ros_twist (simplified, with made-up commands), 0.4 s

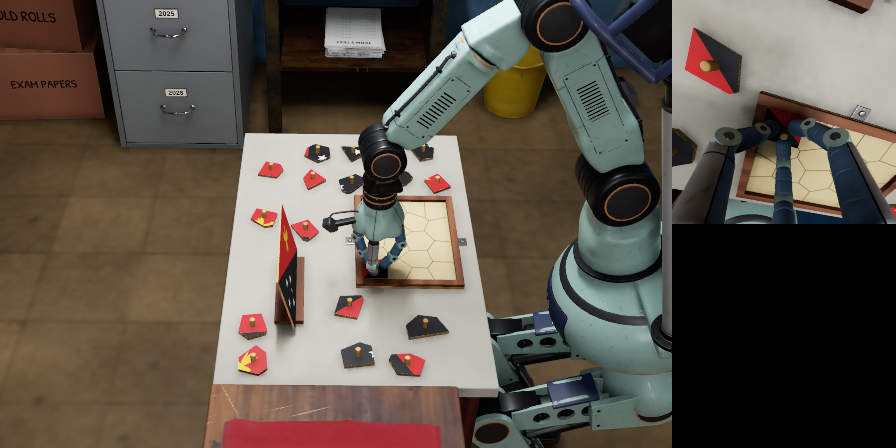R 400 38 26, 0 0 -100, -22 -98 0, 14, tips 0 -15 146, 13 7 146, -13 7 146. Base. Camera 486 1253 1178, -1 -75 -66, -100 0 1

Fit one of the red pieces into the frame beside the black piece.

twist: {linear: {x: 0.006, y: -0.011, z: 0.055}, angular: {x: 0.00, y: 0.00, z: -0.07}}
gripper: {position: 0.016}
thumb: {thumb_x: 0.000, thumb_y: -0.003, thumb_z: 0.000}
index: {index_x: 0.005, index_y: 0.003, index_z: -0.001}
middle: {middle_x: 0.000, middle_y: 0.000, middle_z: 0.000}
cmd_vel: {linear: {x: 0.000, y: 0.000}, angular: {z: 0.000}}
